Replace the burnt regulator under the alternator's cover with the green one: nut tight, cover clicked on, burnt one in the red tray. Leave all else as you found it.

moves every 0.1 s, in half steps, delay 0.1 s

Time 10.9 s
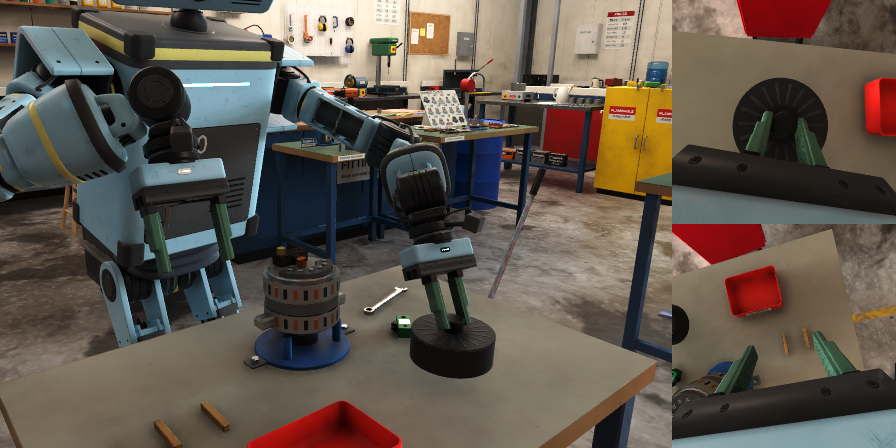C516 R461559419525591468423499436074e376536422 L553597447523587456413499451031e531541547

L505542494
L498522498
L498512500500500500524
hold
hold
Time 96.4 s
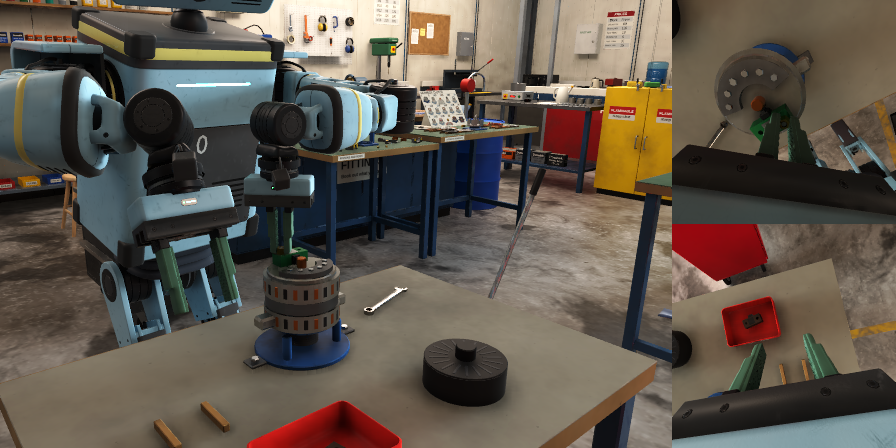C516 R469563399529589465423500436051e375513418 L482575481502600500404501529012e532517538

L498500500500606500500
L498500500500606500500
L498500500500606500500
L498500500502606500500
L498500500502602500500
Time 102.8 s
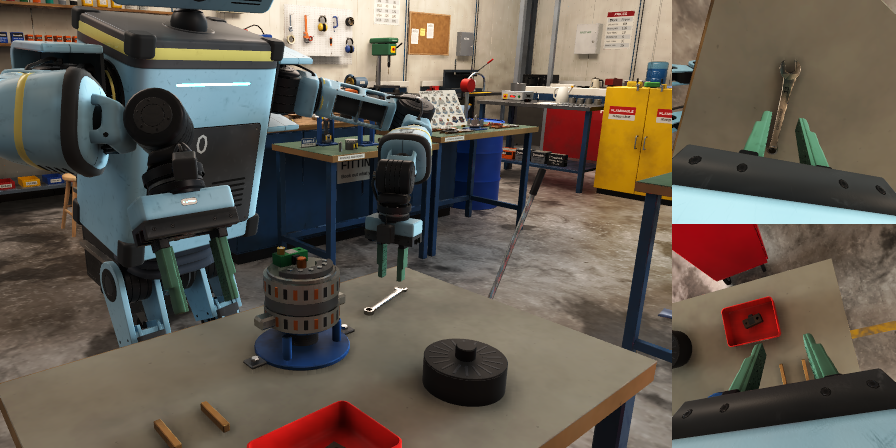C516 R469563399529589465423500436051e375513418 L534607531500600499583500444033e550528604

L490556485500508500500
L493546493500504500500
L496530500500502500500
L500514500
L500510500500500500467
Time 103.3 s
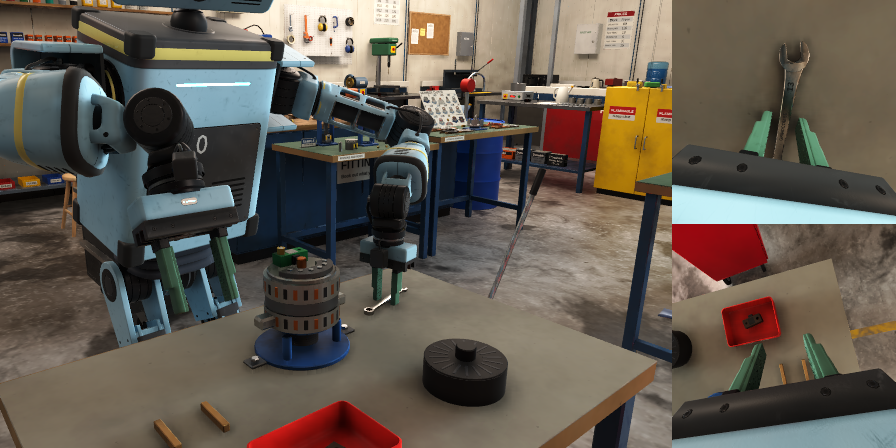C516 R469563399529589465423500436051e375513418 L532618529500600500580500440033e549535598

hold
hold
hold
hold
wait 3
L498484500500502500500
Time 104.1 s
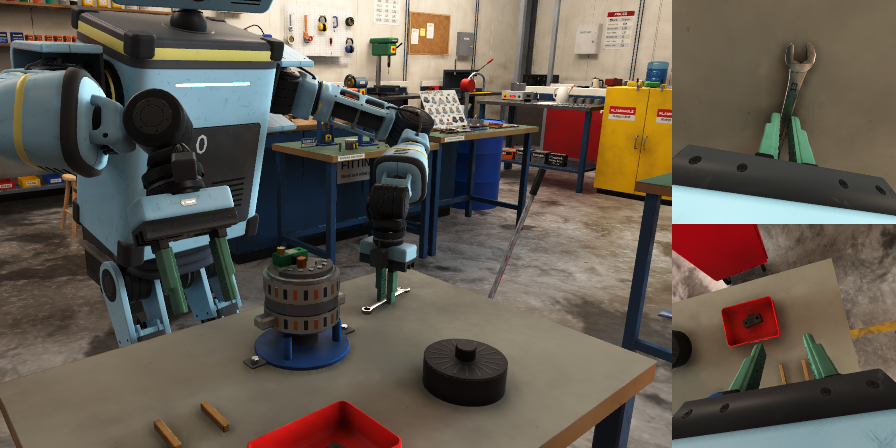C516 R469564399529589465423500436051e375513418 L532618528500600500580500440012e549535598

L490458497500510500500e508476501
L464430480498532500500e510466481
L435422469500554500500
L416420458500570500500
L410424456500576500500
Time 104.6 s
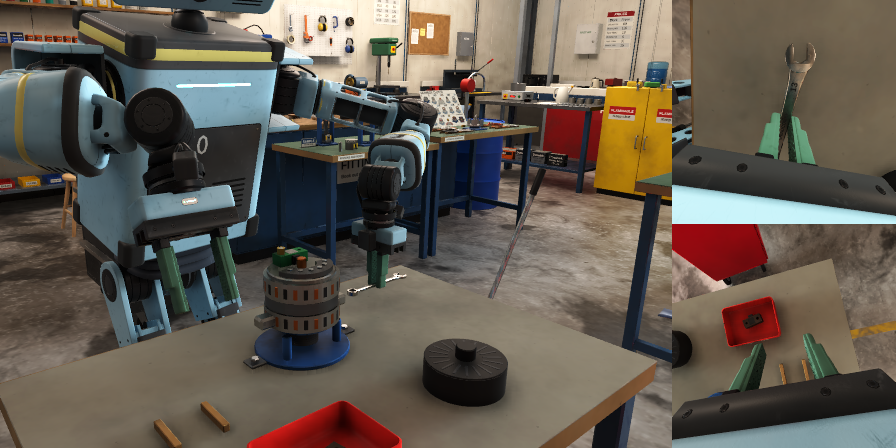C516 R469563399529589465423500436051e375513418 L525606525500600499565499424012e551530594

L409426454500578500500
L409426454500578500500e492464407
L409426454500578500500e485458402
L408426455500578500500e477458403
L408426455500580500500e469460404
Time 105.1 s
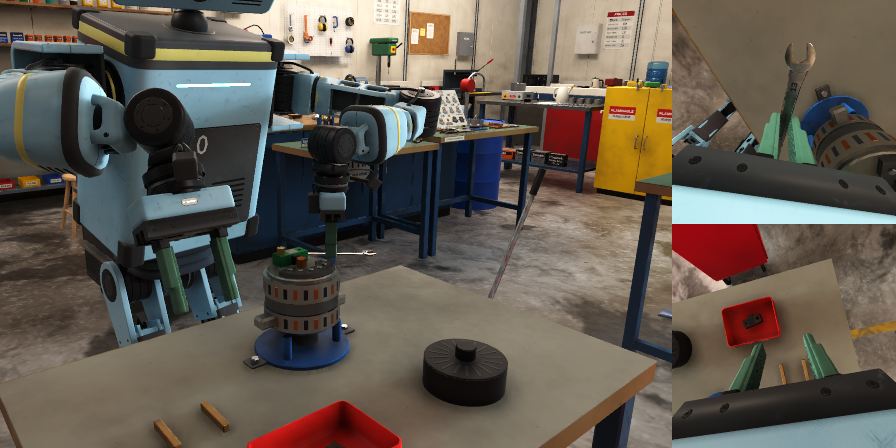C516 R469563399529589465423500436051e375513418 L500585513501600499498500400012e549521571

L410426456500578500500e462458405
L414428456500574502500
L420434459500568502500
L437448467500554500500
L456464479500538500500
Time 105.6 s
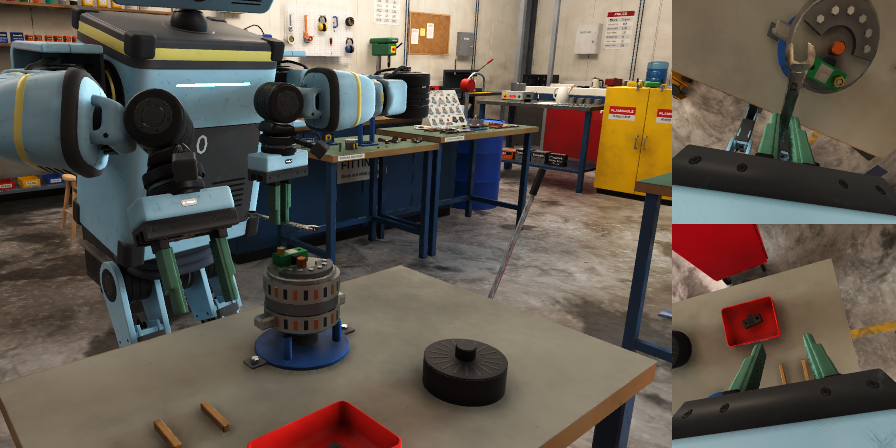C516 R469563399529589465423500436051e375513418 L475564500500600500430500429012e536509544

L479482490500520502500
hold
hold
hold
L494516503498502498500
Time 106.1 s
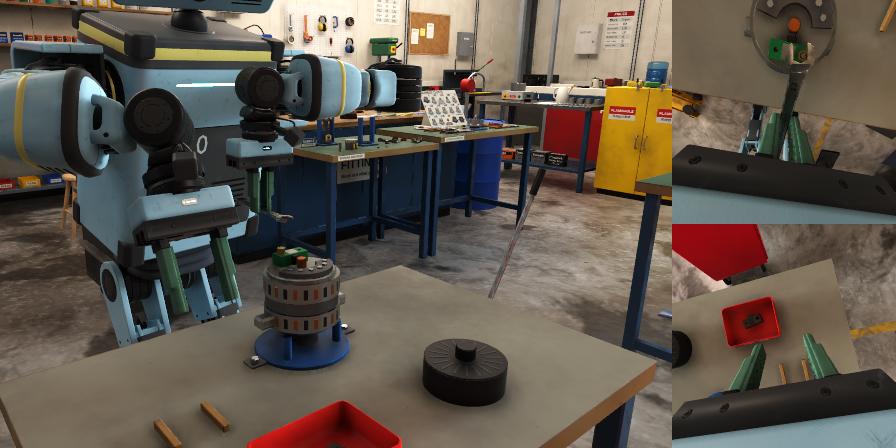C516 R469563399529589465423500436051e375513418 L471561498499600500421500439012e535508541

L487532505498506498500
L483546508500508500500
L485550508500508500500
L489546507500506500500
L494534503500504500500
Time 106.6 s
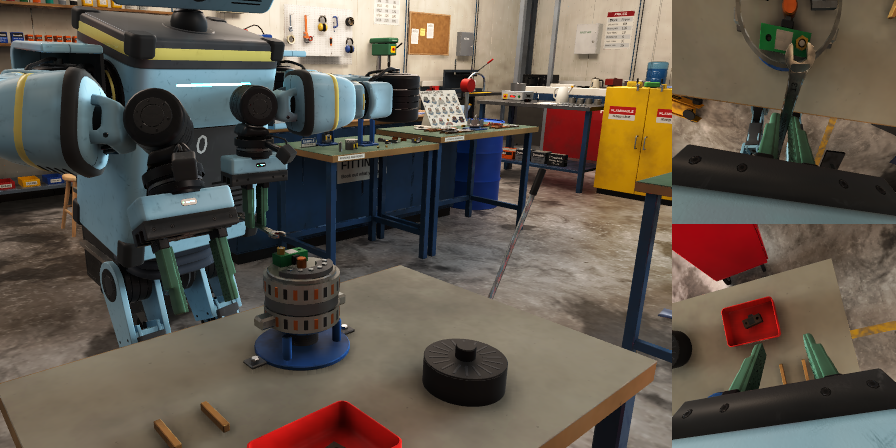C516 R469564399529589465423500436051e375513418 L468571500500600500418500443012e533514539

L496518502
L500506500
hold
L500500500
hold
L502500496
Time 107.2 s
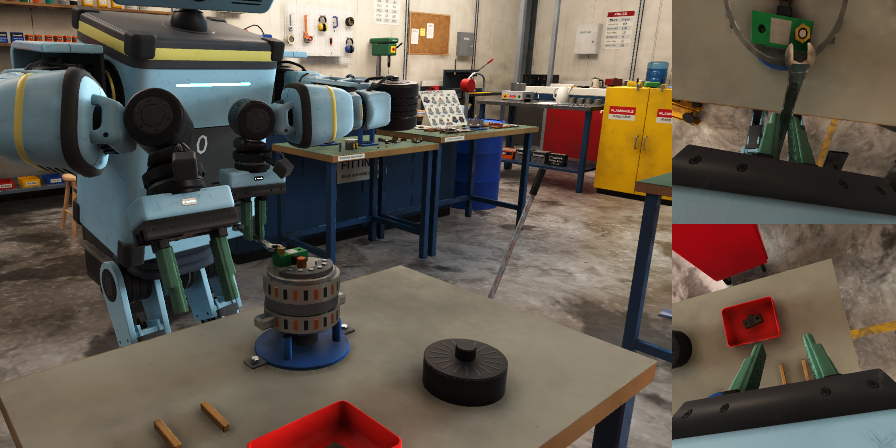C516 R469563399529589465423500436051e375513418 L467575500500600500417500444012e533516539

L507500495
L509500493
L511500491
L515500490
L511500491
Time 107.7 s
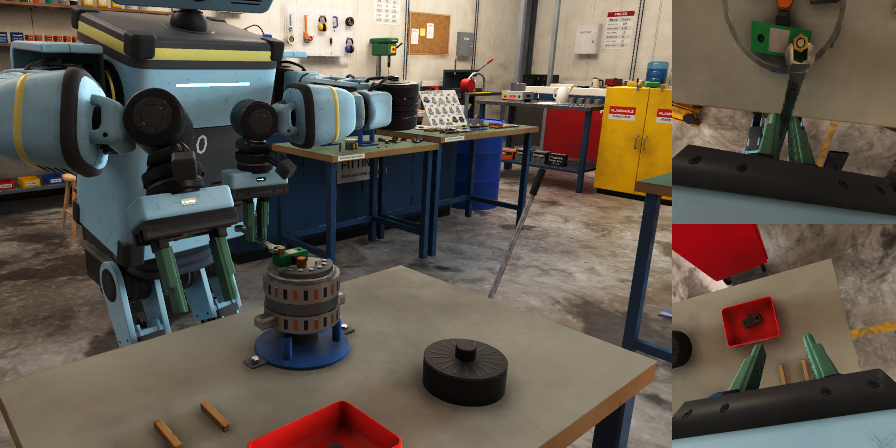C516 R469564399529589465423500436051e375513418 L469575498500600500417500445012e533516540

L511498493
hold
L502500500
hold
hold
L511500507500516500500
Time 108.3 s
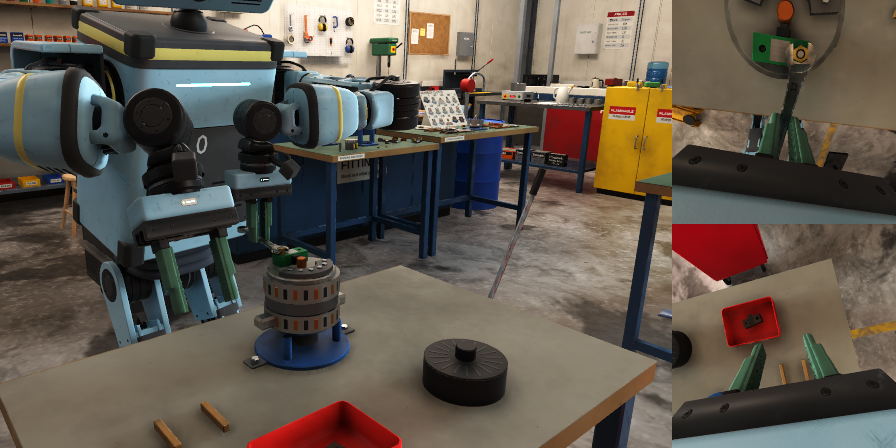C516 R469563399529589465423500436051e375513418 L470575497500600500417500445012e534516540

L524500515500536500500
L538500518498554500500
L548500518498566500500
L557500510500574498500
L564500503500580498500
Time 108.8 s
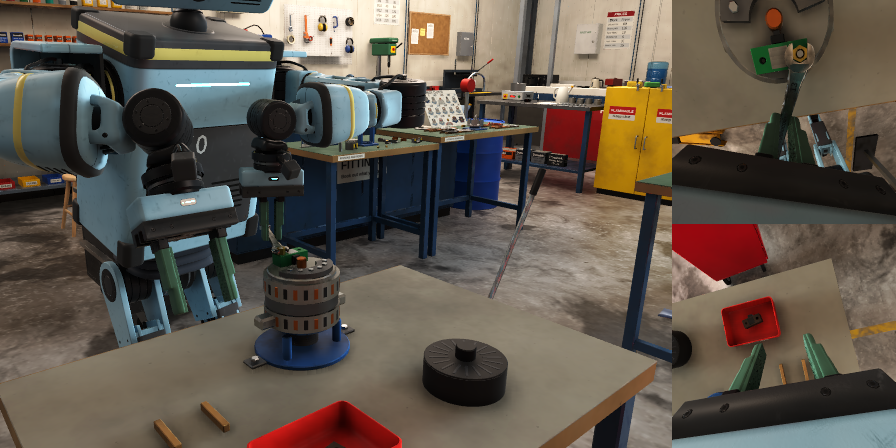C516 R469563399529589465423500436051e375513418 L477575500499600499402499479012e538515547

L569500492498584498500e522484537
L568500482496584496500
L566502471496584496500
L563502461496584496500
L556502450494584495500
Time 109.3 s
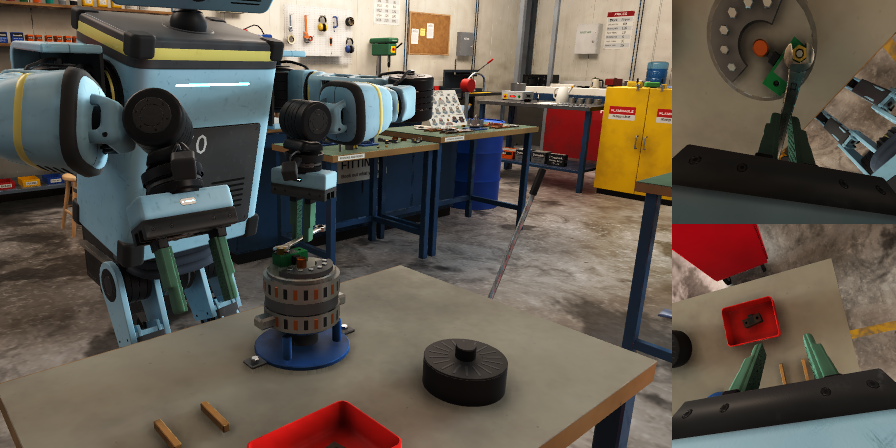C516 R469563399529589465423500436051e375513418 L492575498498600501419497558012e543513555

L549502443494582495500
L539502438494578497500
L529502435492574497500
L522502434492568497500
L513502435492564497500
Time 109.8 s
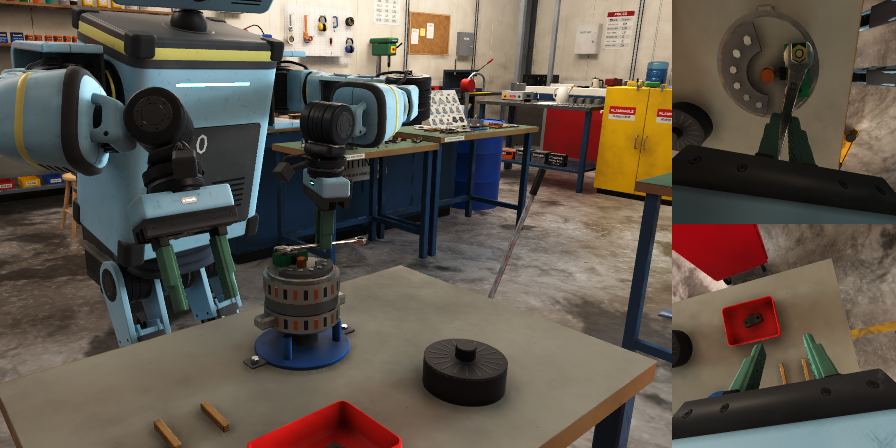C516 R469563399529589465423500436051e375513418 L500575488498600503470496595013e541513551

L505502436490560499500
L499502437490556499500
L493502439490552499500
L488502442490548499500
L486502448490542501500
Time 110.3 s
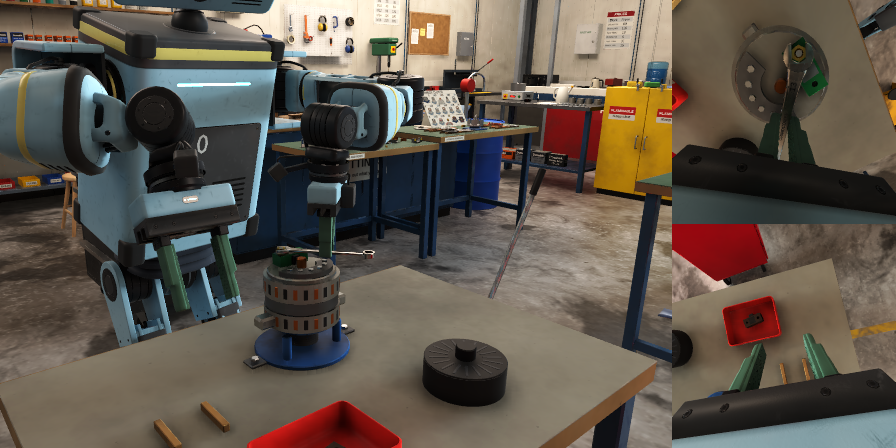C516 R469563400529589465423500436051e375513418 L501575478499600504520496598013e536513543

L485502452490534501500
L483502456490530501500
L483502458490526503500
L482502462490522503500
L482502464490518503500
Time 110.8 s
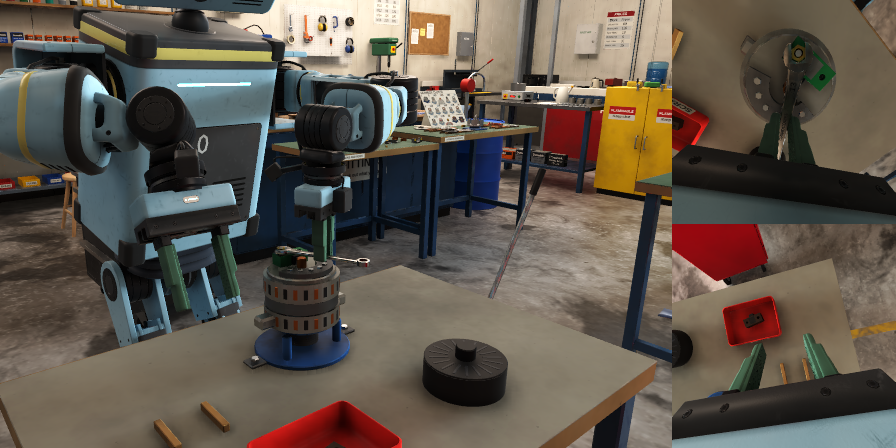C516 R469563400529589465423500436051e375513418 L500575473501600505545496589013e532513539

hold
hold
hold
L492502481490500503500
L499500492490494503500
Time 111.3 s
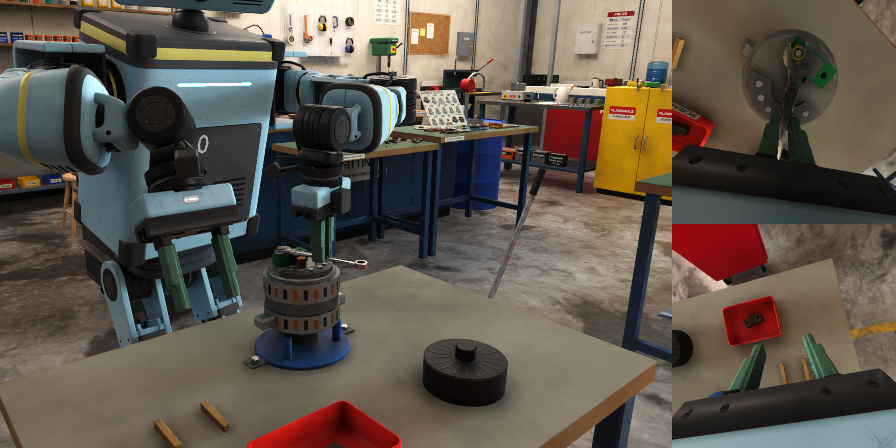C516 R469563400529589465423500436051e375513418 L499575472501600504549496587013e532513538

L510500497492490501500
L520498500496490502500
L532486498498490500500
L530474499498488500500
L525474511500462500500e514478520
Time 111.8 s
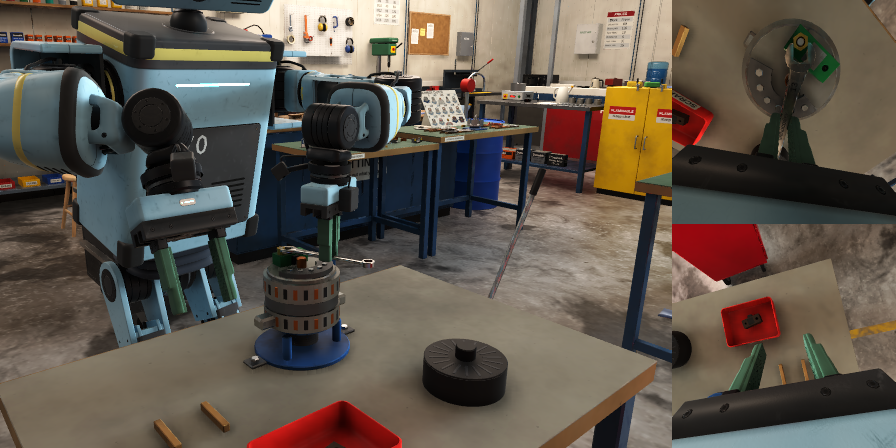C516 R469563399529589465423500436051e375513418 L504573472500600501542500591012e536512542

L519480528500432500500
L518490538500412500500
L519498542502406500500
L521500543502402500500
L521498543502400500500
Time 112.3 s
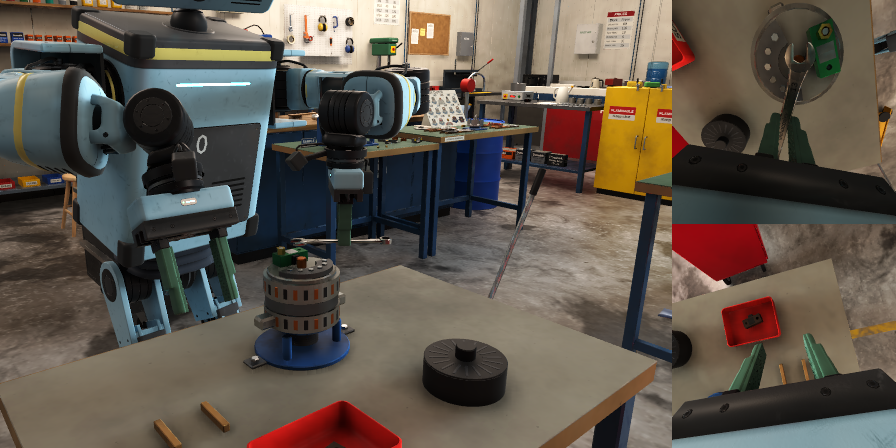C516 R469563399529589465423500436051e375513418 L510569481500600500474500596012e542509552

L519498542502402500500
L519500542502402500500e521492543
L521500543500400500500e519492544
L521500543500402500500e519494544
L521500543502402500500e517496544
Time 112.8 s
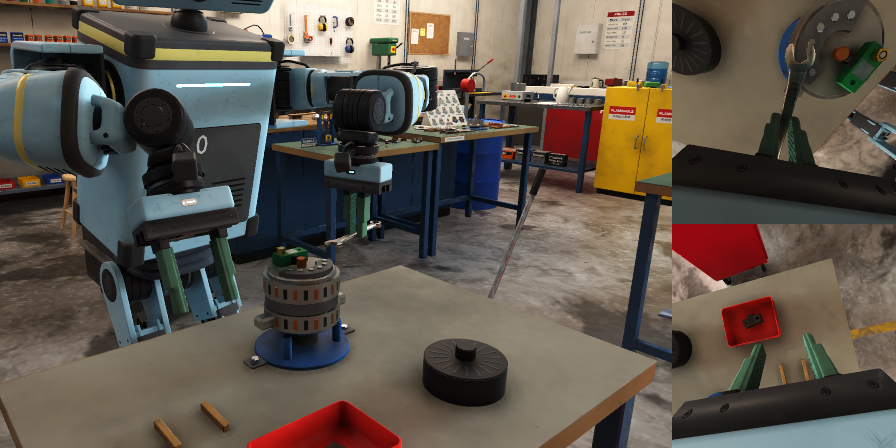C516 R469564399529589465423500436051e375513418 L515569491500600500411500546012e546508561

L519502544502402500500e515500544
L519496542502402500500e513496546
L519500542502400500500e511498546
L521502543502400500500e511500546
L521502543500402500500e511498547
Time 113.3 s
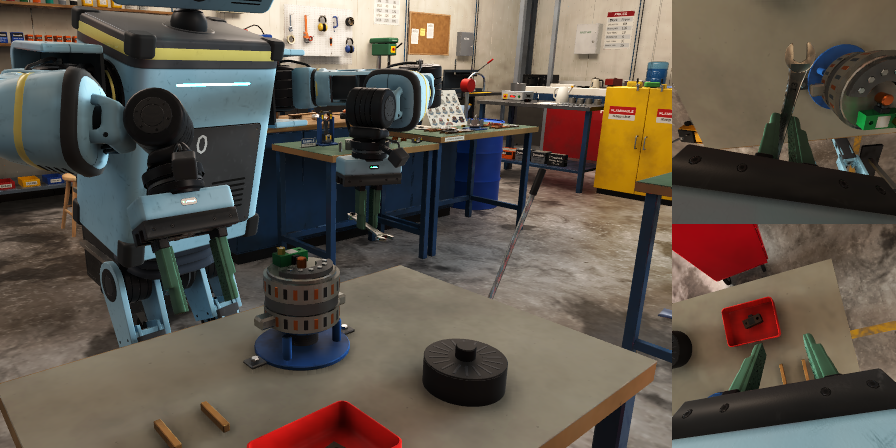C516 R469563399529589465423500436051e375513418 L520569503500600500410500457012e550508573

L521506543500402500500e509500547
L520506540502402500500e507502545
L519514542502402500500e505506545
L519524542502402500500e505512547
L521534543500402500500e503516547
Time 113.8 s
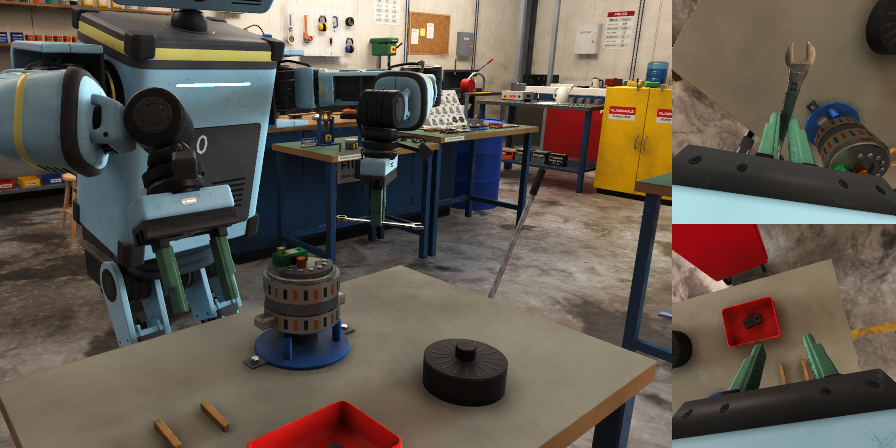C516 R469564399529589465423500436051e375513418 L526572516500600500487500401012e553509588

L519548542500404500500e501524546
L518574538500410500500e500536538
L515596532500422500500e497544528
L511612525502440500500e496552516
L508612519500456500500e493552507
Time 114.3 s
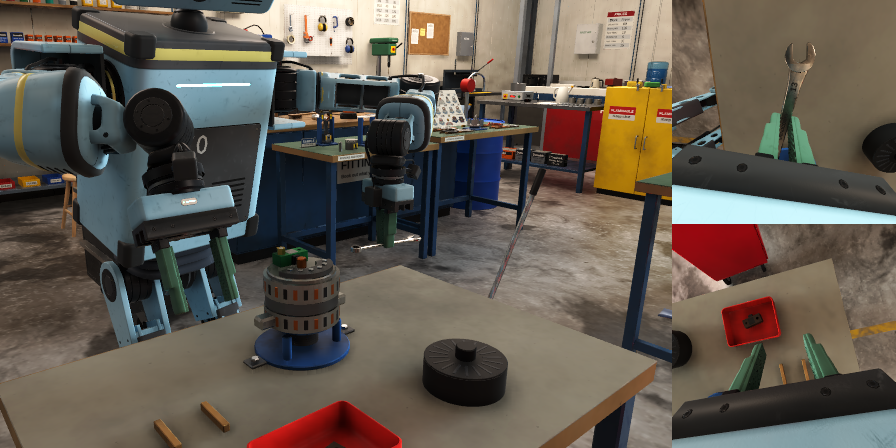C516 R469564399529589465423500436051e375513418 L531588525500600500559500419012e553516596

L504608515500468500500e494550501
L505594511500476500500e492544497
L503570506500484500500e494534495
L502544502
L500524500
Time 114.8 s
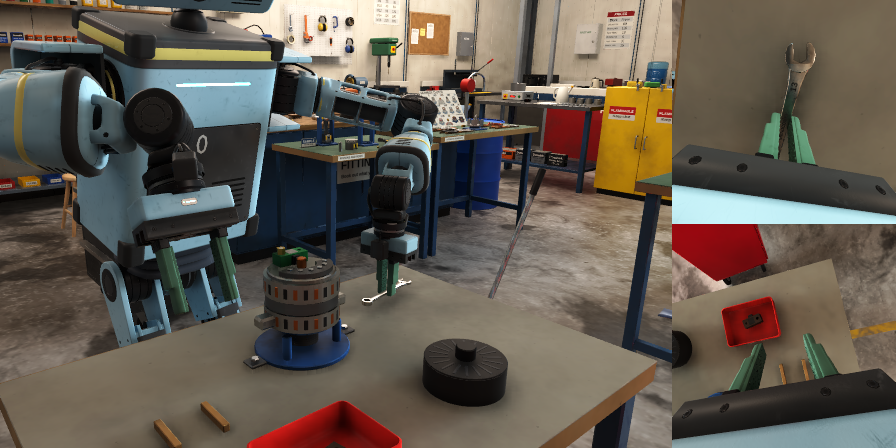C516 R469563399529589465423500436051e375514418 L532616529500600500580500440012e551530596

L500508500498500500516
hold
L500500500
hold
hold
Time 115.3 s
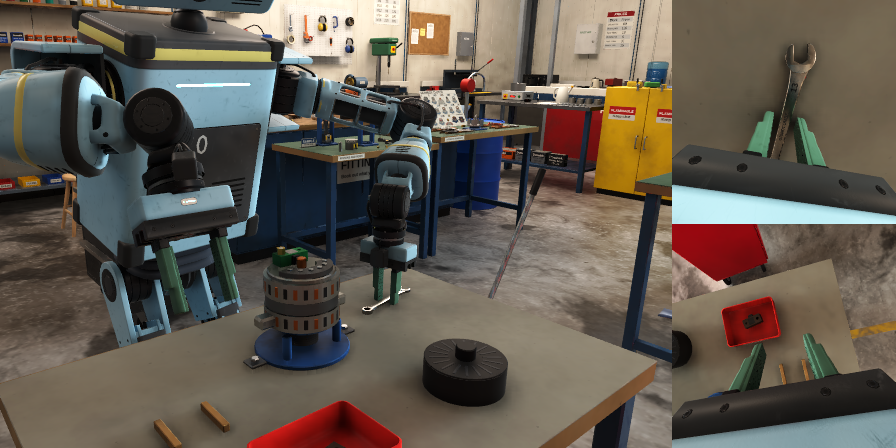C516 R469563399529589465423500436051e375513418 L532618529500600499580500440028e551531596

hold
L500476498
L501454492500506498503
L510444467494526495500
L515448437491548493505
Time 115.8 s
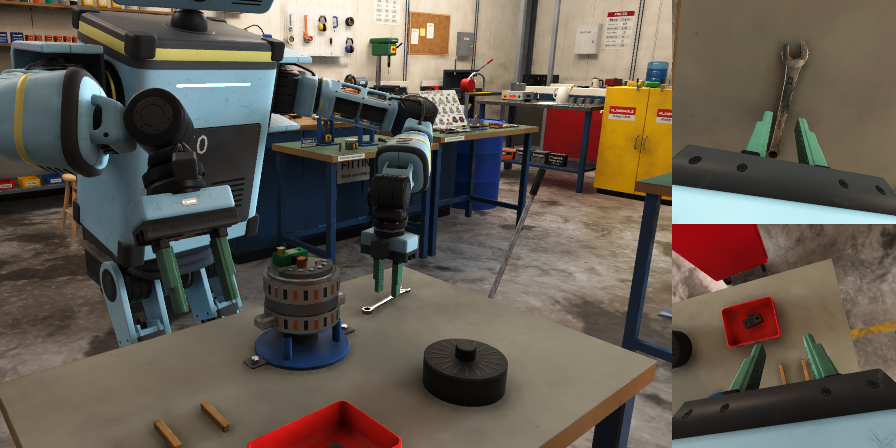C516 R469563399529589465423500436051e375513418 L533611527501600499577499437031e551528597

L523456406487568487500e504474444
L527466388486582482504e500476430
L527472384486586478500e496480427
L529474383487586474505e492484429
L529474385487586470500e488486428
